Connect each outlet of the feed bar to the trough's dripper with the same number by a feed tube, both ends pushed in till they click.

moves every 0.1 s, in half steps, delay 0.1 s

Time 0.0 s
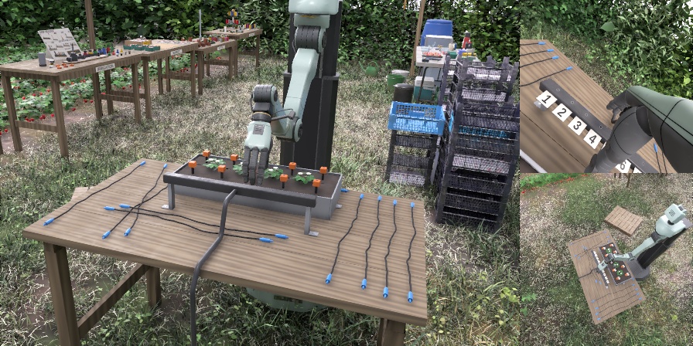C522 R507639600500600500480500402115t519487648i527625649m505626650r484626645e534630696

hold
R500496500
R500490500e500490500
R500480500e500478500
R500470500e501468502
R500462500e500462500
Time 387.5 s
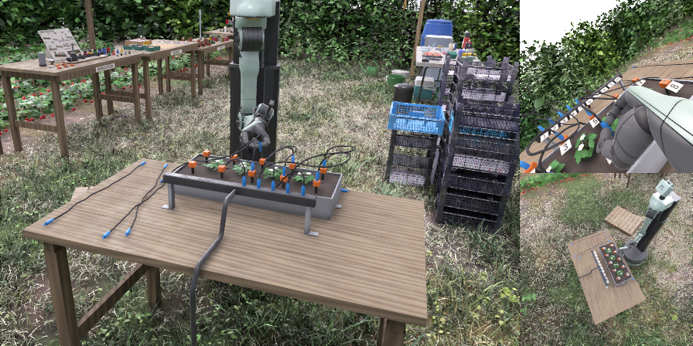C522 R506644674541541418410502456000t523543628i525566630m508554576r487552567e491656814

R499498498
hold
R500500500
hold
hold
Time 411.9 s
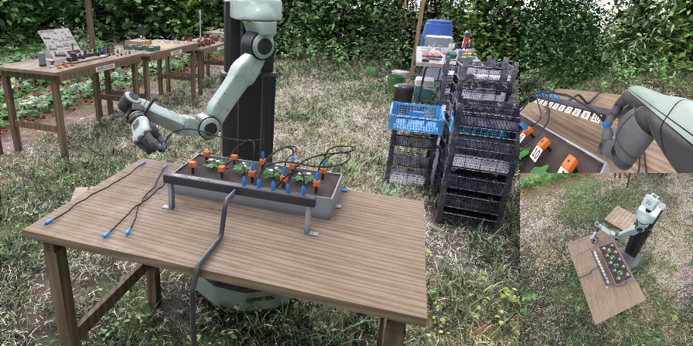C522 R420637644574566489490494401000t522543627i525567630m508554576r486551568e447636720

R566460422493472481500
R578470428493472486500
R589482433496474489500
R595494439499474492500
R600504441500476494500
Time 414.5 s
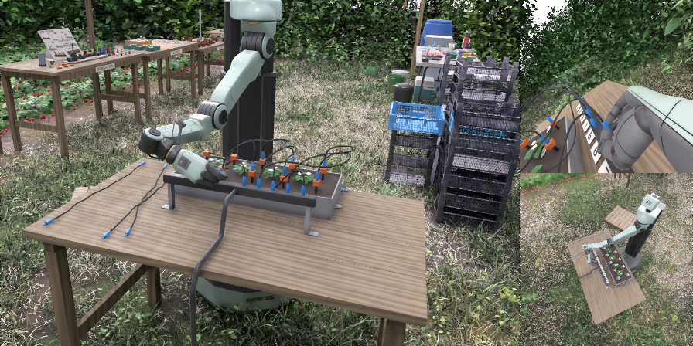C522 R477643599577550539543504410000t522543627i525567630m508554576r486551567e460614678

R520514510
R505508502
R500504500
hold
hold
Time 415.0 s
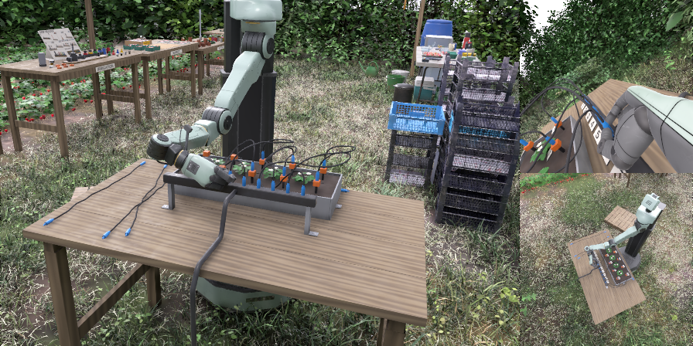C522 R483645601579546540543505410000t522543627i525567630m508554576r486551567e463619680

hold
hold
hold
hold
R500504500
R500510500
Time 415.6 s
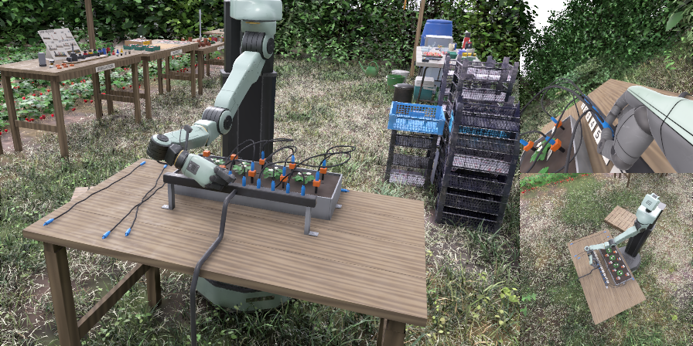C522 R483645601579546540543505410000t522543627i525567630m508554576r486551567e463619680

R501512502
R501510502
R501510502
Rt504522490
hold
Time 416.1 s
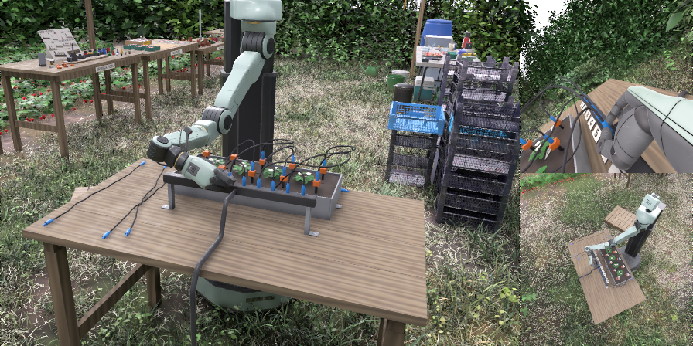C522 R483647601579547540543504410000t523543627i525567630m508554576r486551567e463619680

hold
R501512502t504522489i505477484
R501516502
R499518504
R499520504
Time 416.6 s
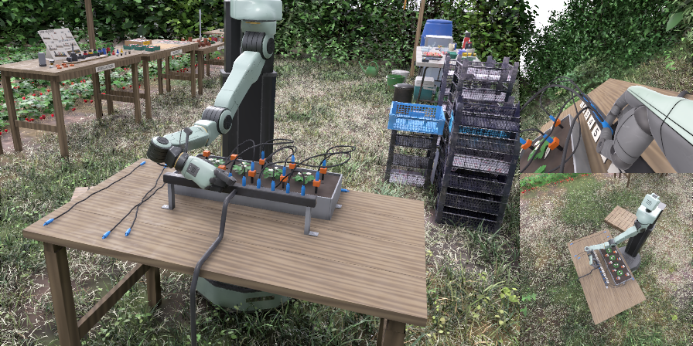C522 R483648601579547540543504410000t524543627i525567630m508554576r486551567e463618680

R501524504
R499526504t502523487
R500528506
R500524506
R499526504
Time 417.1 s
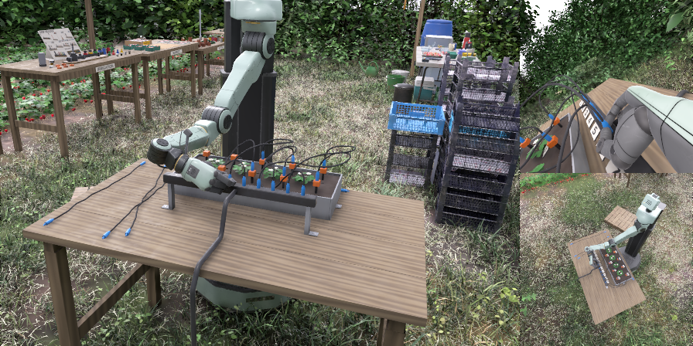C522 R483649602579547540543503410000t524543627i525567630m508554576r486551567e463618680

hold
hold
R501516502
R503510501
R502500499
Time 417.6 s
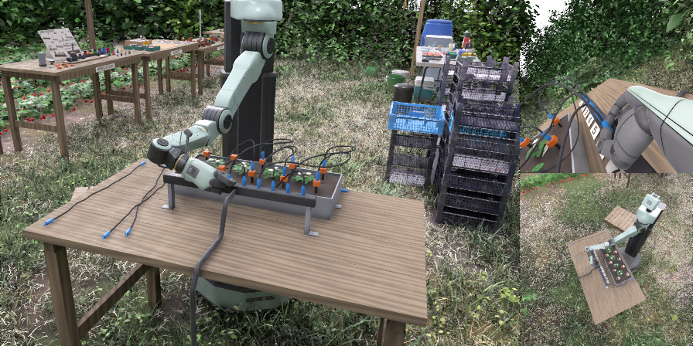C522 R483649602579547539543503410000t524544627i525567630m508554576r486551567e463618680

R502494499
R502494499
hold
hold
R501502497
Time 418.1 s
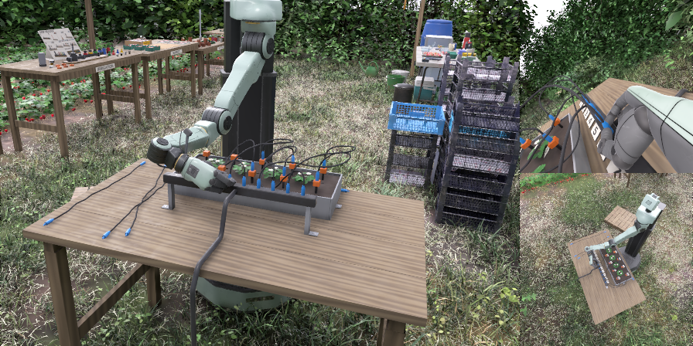C522 R482649602579546540543505410000t522544627i525567630m508554576r486551567e463619681

R502510499
R504514501
R506518500
R501520497
R497518497
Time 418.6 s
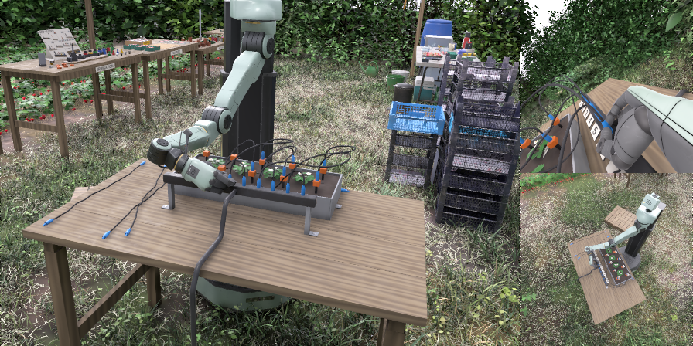C522 R483649602579546539543504410000t523543627i525567630m508554576r486551567e463619680

hold
R501516497
R501510497
R504504499t501518491i503482489
R504502499t501506497i501493497
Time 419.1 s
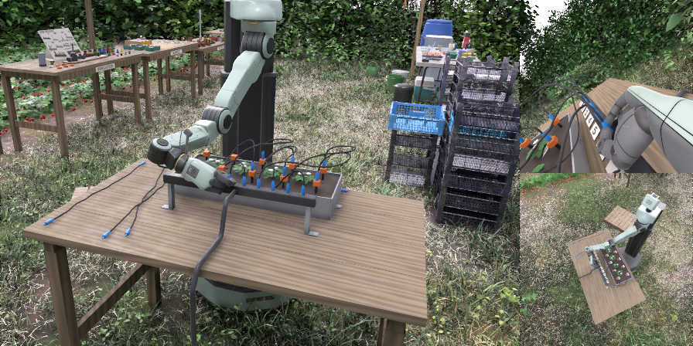C522 R483649602579547540543504410000t523543627i525567630m508554576r486551567e463618680

R502502499t501500500i500499500
R502502499t501500500i500501500
Rt500500499
R500502500t500500499i500501499
R497500497t501498499i500503499
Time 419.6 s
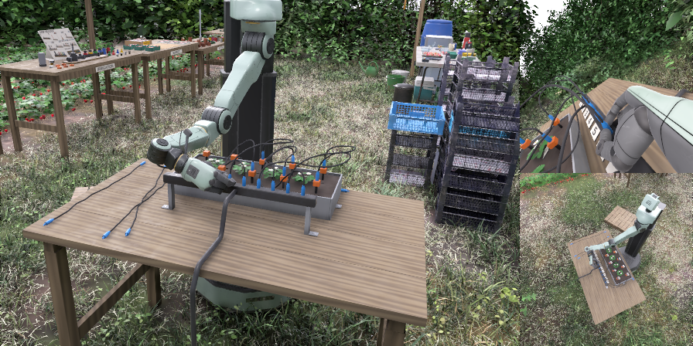C522 R483649601579546540543504410002t523540627i525568631m508554576r486551567e463619680

R487498492t500493502i499509500m500499504r500499504
R476494487t499497501i499504500m500499506r500498506
R467488484t499496501i499504500m500500507r500499506
R464484483t499499500i499502500m500500507r501499506
R477488489m499499506r501499506
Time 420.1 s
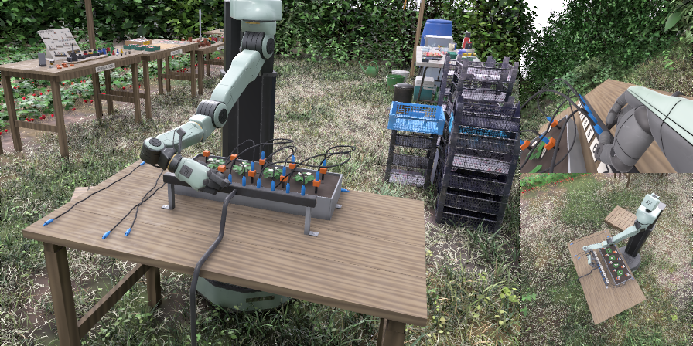C522 R477647598579546540543504410010t523535628i524575630m508553583r486550574e459611676

Rt500501500m499499505
R500500500m500500503
Rr500500501
R500496500499500503500
R500478500493496509500
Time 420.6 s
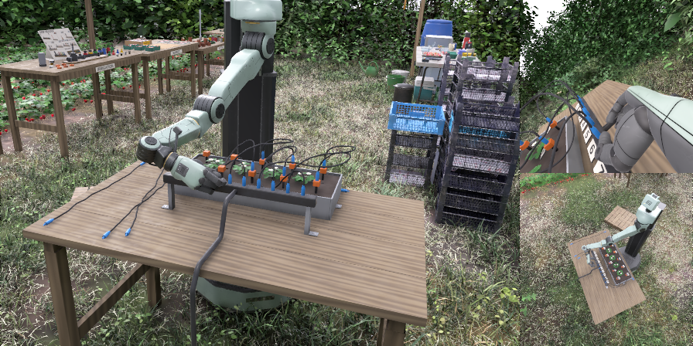C522 R475646597579546540543505410010t523535628i523577630m508552589r487549579e457606674

R502460499486492515500r500500501
R504448501483492519500
R505446502481496519500
R506450504483500519500
R501462515488506513500
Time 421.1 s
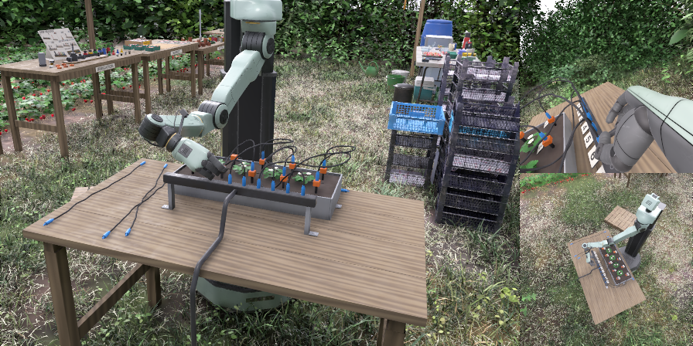C522 R475634597568564535546499411010t523536628i523577630m508552589r487549580e460612676

R498474524488512508500
R495480529490514508500
R495478529490516508500
R495478529489516506500
R493482534489518506500
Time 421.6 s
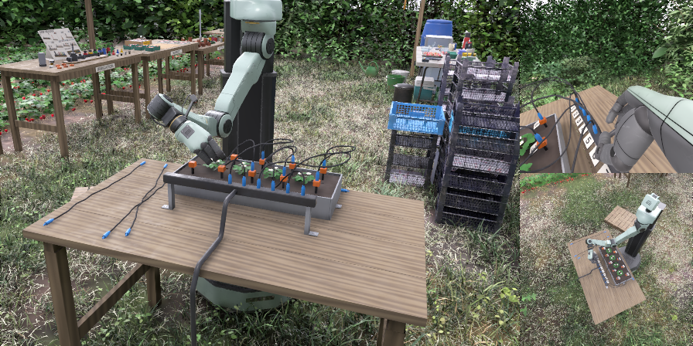C522 R474627603564574518535493407010t523536628i523577630m508552589r487549580e463624686

R490484544491524505500
R488484551491528505500
R489484553489528506500
R481500560493534505500
R469522568496544501500
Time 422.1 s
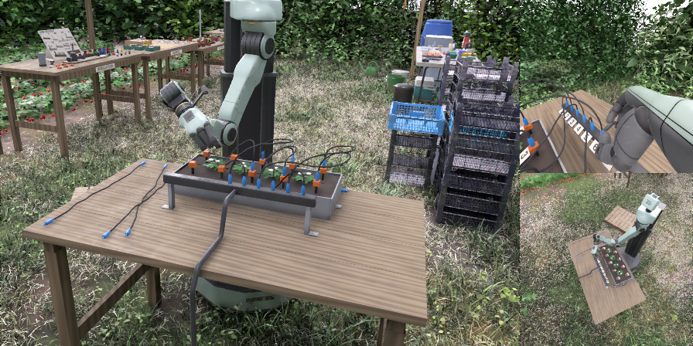C522 R470623615561579494510484402010t523536628i523577630m508552589r487549580e467637701

R462546556501546496500
R466564529504542488500
R470572506510530481500
R474568499516516479500
R478556497517504481500
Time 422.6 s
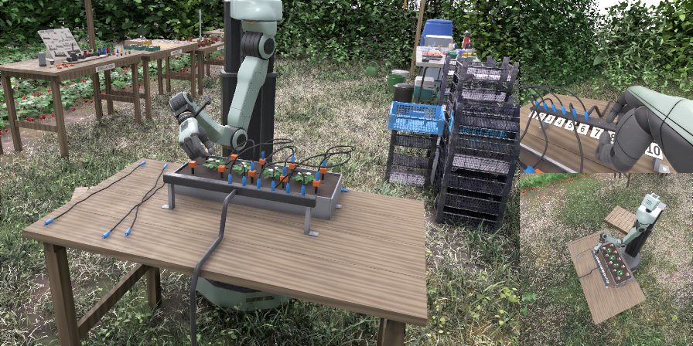C522 R461638624563574475473490404010t523536628i523577630m508552589r487549580e477649721

R483544500513498483500
R489526500509498488500
R496510499505500496500
R500502500
hold
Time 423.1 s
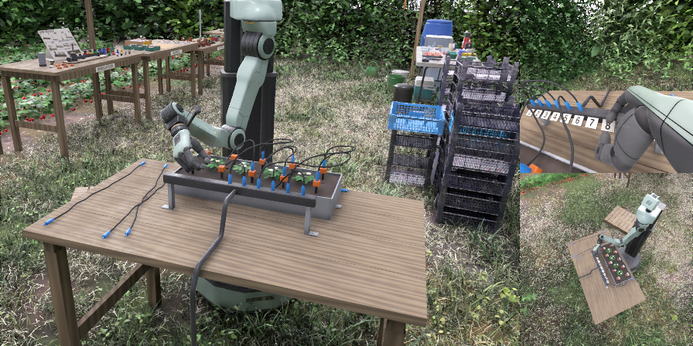C522 R458646624571568482473502404010t523536628i523577630m508552589r487549580e475649721

hold
R500494500
R500484500e500484500
R500470500e500468500
R500460500e500460500
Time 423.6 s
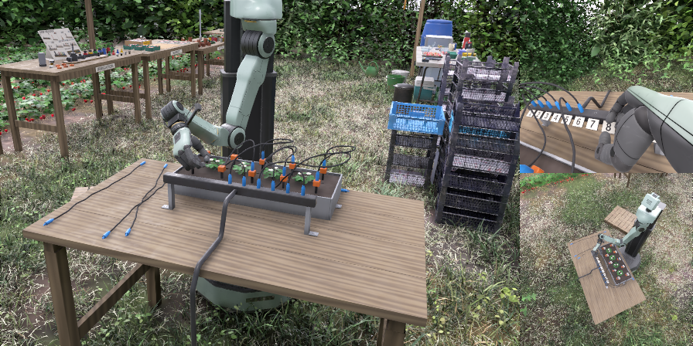C522 R459643624570569481473502404010t523536628i523577630m508552589r487549580e475647721

R500450500e497458497
R500450500e497458497
R500458500e499460498
R500462500e500460500
R500460500e500460500
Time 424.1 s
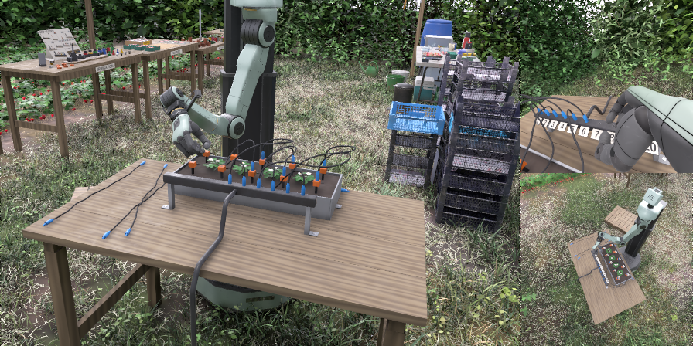C522 R458630624570569481473502404010t523536628i523577630m508552589r487549580e474636721

R500462500e500460500
R500462500e501460502
R500460500e500460500
R501460502e500460500
R501468502e503462503
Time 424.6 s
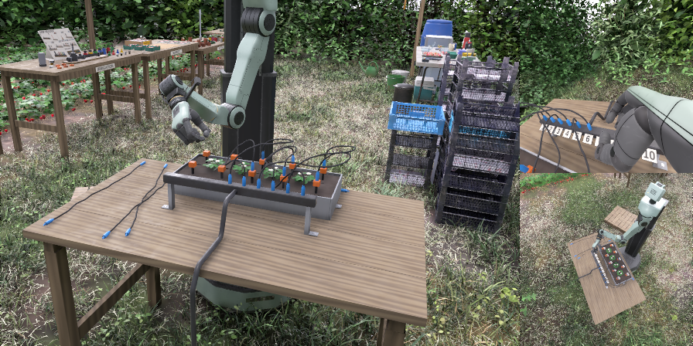C522 R458619624570569481473502404010t523536628i523577630m508552589r487549580e474625721

R502482499e504470505
hold
R500500500
hold
hold
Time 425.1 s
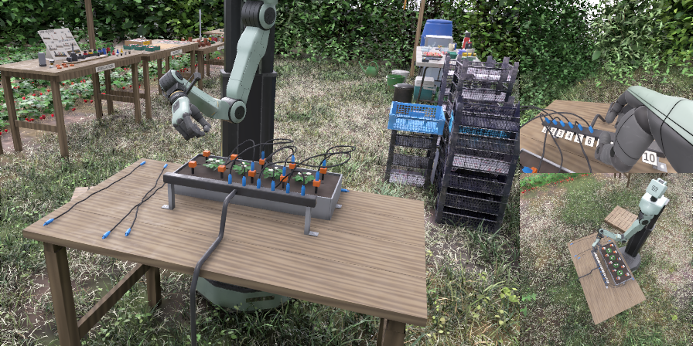C522 R459616624570569482473502404010t523536628i523577630m508552589r487549580e475619721

hold
B495500506
B486500518
B476499531
R502496506 B467499541
B460498548
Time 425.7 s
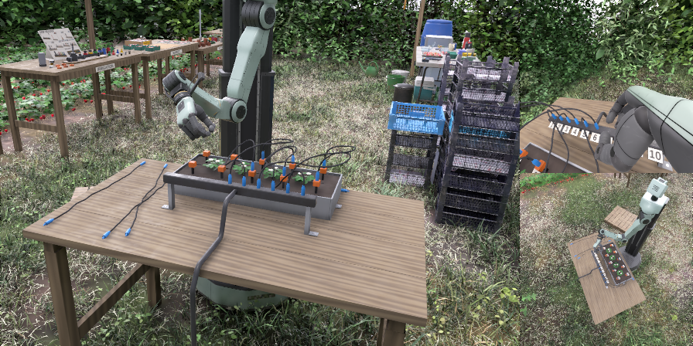C522 R465616627571569486478502402010t523536628i523577630m508552589r487549580e476619726

R501498502 B457498554
B456498556
B458498553
B462498548
B468499539
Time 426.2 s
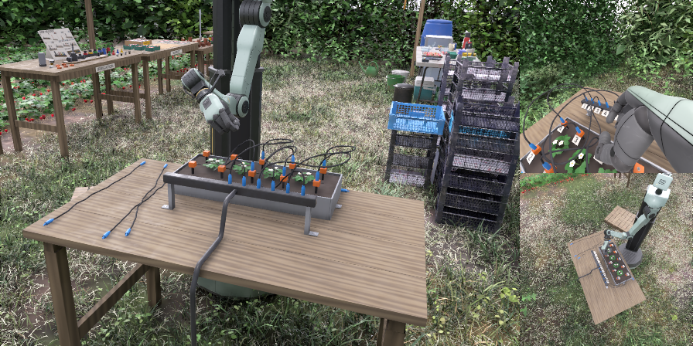C522 R487616647573569500498502400010t523536628i523577630m508552589r487549580e478619745

B477499528
B487500516
R499502496
hold
hold
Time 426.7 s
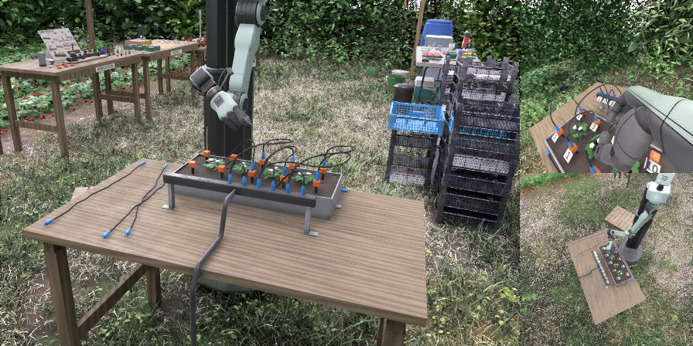C522 R495616657572569506507502400010t523536628i523577630m508552589r487549580e478619754

hold
hold
hold
hold
R485508512501508504500
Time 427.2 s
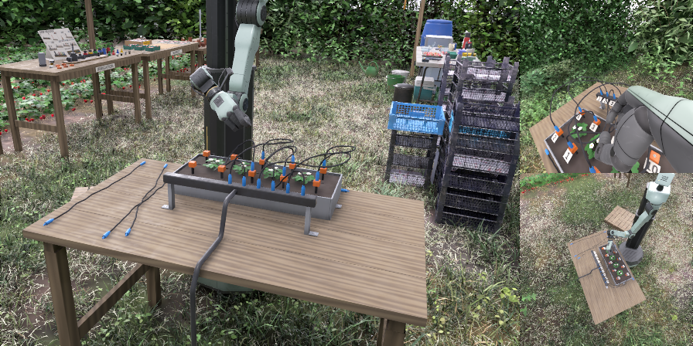C522 R495616657572569507507502400010t523536628i523577630m508552589r487549580e478619753

R469516526503518509500
R459522535505526513500
R454524537505532515500
R447530542507540519500
R439534549507546521500
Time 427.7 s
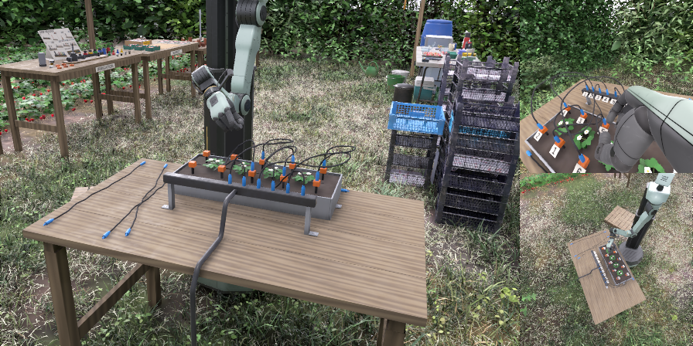C522 R486621663566575496488505401010t523536628i523577630m508552589r487549580e480622763

R431536556508550523500
R424538561510552522500
R422540561514552521500
R421540560516552520500
R421538558517552517500
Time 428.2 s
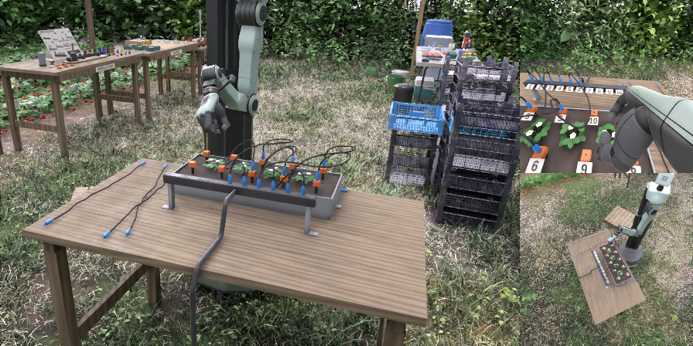C522 R468630676546586477447506416010t523536628i523577630m508552589r487549580e490626783

R421538558518554515500
R423540557520554514500
R426544556522554514500
R431548556522556514500
R438552554523558511500
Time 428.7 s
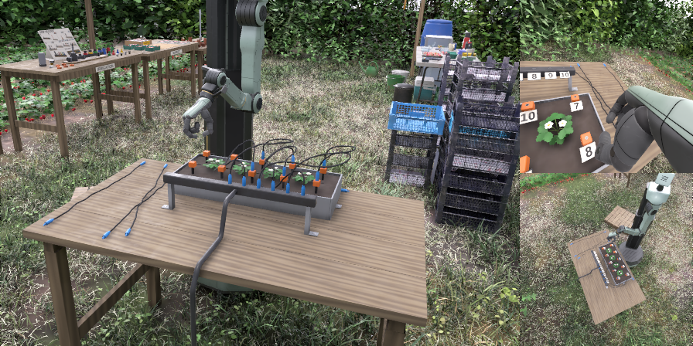C522 R443642694518595476409507459010t523536628i523577630m508552589r487549580e494626792

R448554550524558508500
R455554546522556509500
R463552539520552508500
R471550533519550506500
R478546527517544505500
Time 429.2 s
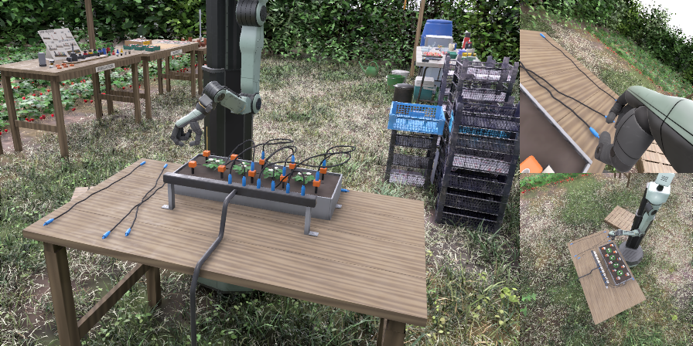C522 R428657708502600490401503512010t523536628i523577630m508552589r487549580e492626788

R484542521515538505500
R488538515510530505500
R493532509506522504500
R496518506503512503500
hold
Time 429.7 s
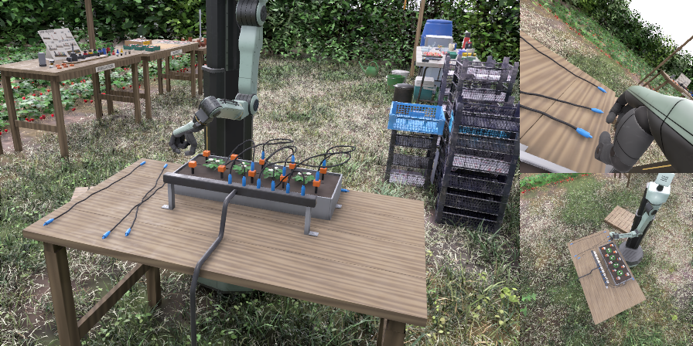C522 R423668714496600501409496542010t523536628i523577630m508552589r487549580e489626781

hold
hold
R495522487500498500500
R489544476500496500500
R487554470500496500500
R488554472500496500500
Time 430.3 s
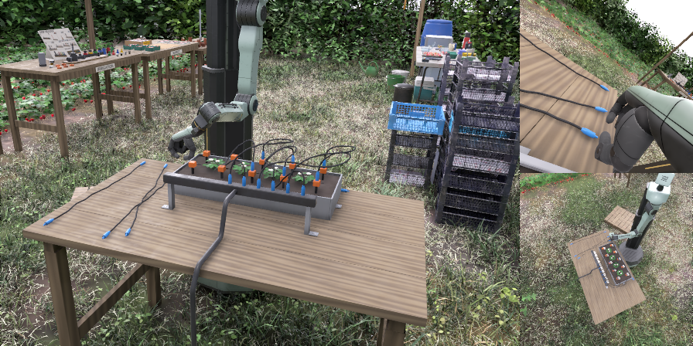C522 R422674712495600502410495544010t523536628i523577630m508552589r487549580e488626779

R492542484
R499530496
R500518500
R501512502
hold
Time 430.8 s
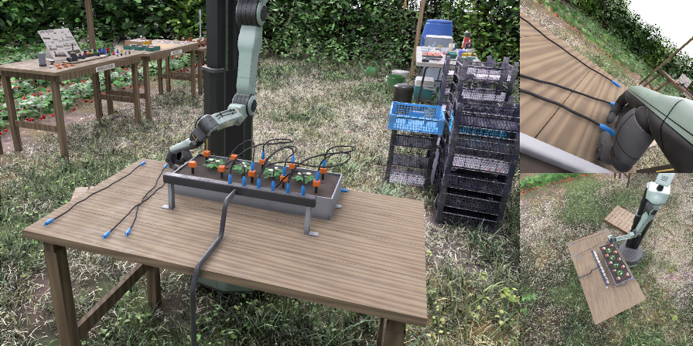C522 R420685708495600502410495542010t523536628i523577630m508552589r487549580e487625776

Rt500500501
Rt500501501i500499500
Rt500504501i501496500
hold
Ri501496501
Ri500496501
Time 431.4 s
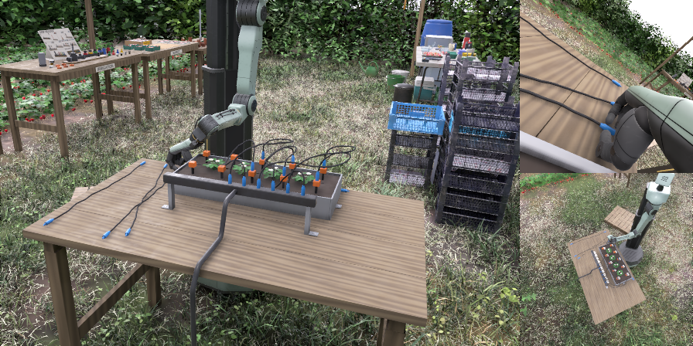C522 R420685708495600502410495542005t522539628i524573630m508552589r487549580e487625776

Rt500501501i500495501
Rt500502500i500495500
Rt500503500i501495500
Rt500499500i500499500
Rt500502499i500498499m500500499r500500498
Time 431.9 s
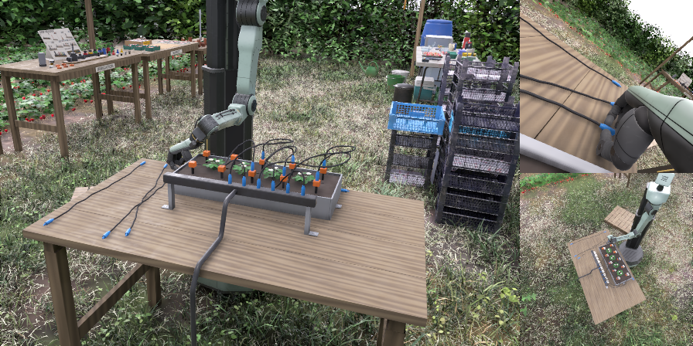C522 R420685708495600502410495542000t522541628i525567631m508552589r487549580e487625776

Rt500505498i500496497m500500496r500500496
Rt501507497i501494497
Rt501506498m500500496r500500496
Rt501506498i501494498m500500496r500500497
Rm500500496r500500497
Rm500500496r500500497
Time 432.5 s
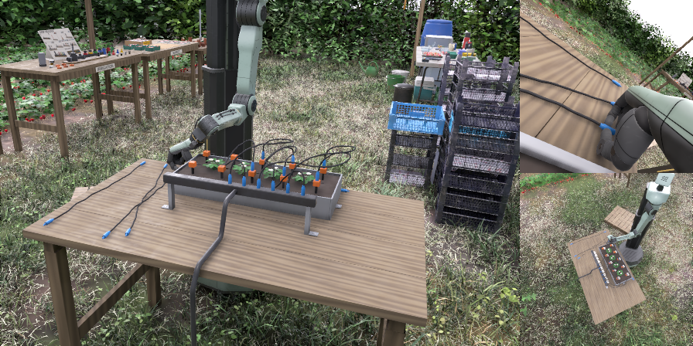C522 R420685708495600502410495542000t522542627i525567630m508553583r487549574e487625776

hold
Rt501507497i501493497m500500496r500501497
R500498500t501508497r500501497
R500490500m500501497
R500480500t501509497i502492496r500501498
